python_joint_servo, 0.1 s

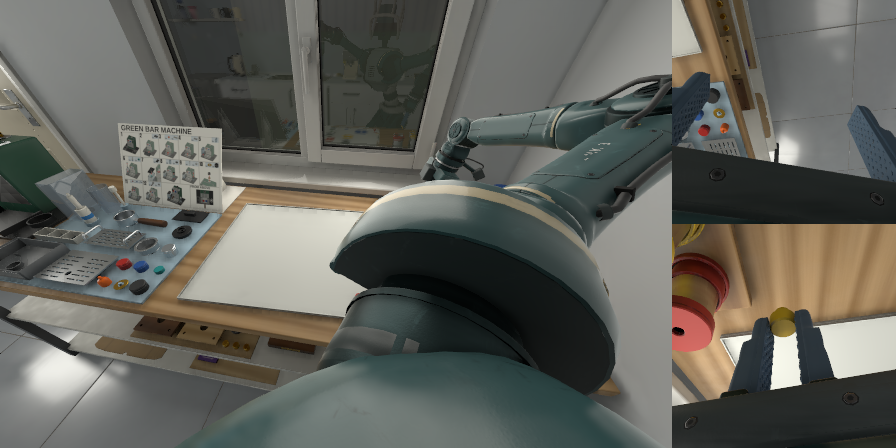R joints 62 130 -90 89 125 -66 -79, 126 -664 141, 23 12 -96, -48 88 0, 19. L joints 121 13 -99 72 -60 98 -121, 480 31 352, 0 0 -100, 0 100 0, 110. Torso joints 319. Base. Head -60 40. Camera 72 -74 516, 38 -66 -64, -87 -50 0
right.servo_j([1.089, 2.268, -1.564, 1.558, 2.176, -1.151, -1.375])
right.gripper.move(0.019)
left.servo_j([2.118, 0.220, -1.729, 1.265, -1.052, 1.702, -2.106])
left.gripper.move(0.110)
torso.move(0.319)
base.move(0.000, 0.000, 0.000)
head.move(-1.046, 0.699)

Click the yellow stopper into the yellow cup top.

right.servo_j([1.083, 2.200, -1.538, 1.319, 2.211, -1.230, -1.353])
right.gripper.move(0.009)
left.servo_j([2.118, 0.219, -1.730, 1.264, -1.052, 1.702, -2.106])
